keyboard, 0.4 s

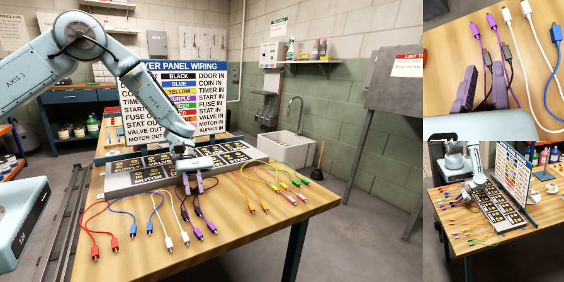R -55 308 444, 23 60 -77, -96 -1 -29, 23. Base. Camera 358, 0 35 94, 100 -1 0

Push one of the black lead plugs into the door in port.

> d1 f15 s3 k1 q1
